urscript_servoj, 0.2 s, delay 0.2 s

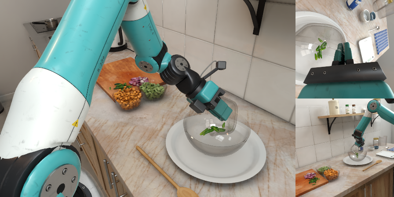R joints -32 45 111 51 10 13, 709 -37 170, 48 -59 -64, -13 -77 62, 5. Torso joints 821. Camera 274 -368 553, 42 74 -53, 85 -53 -6
servoj([-0.5611, 0.7814, 1.9370, 0.8829, 0.1811, 0.2257])
rq_move(242)
set_torso([0.821])

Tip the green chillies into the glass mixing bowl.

servoj([-0.6644, 0.8721, 1.9699, 1.0878, 0.0999, 0.3935])
rq_move(255)
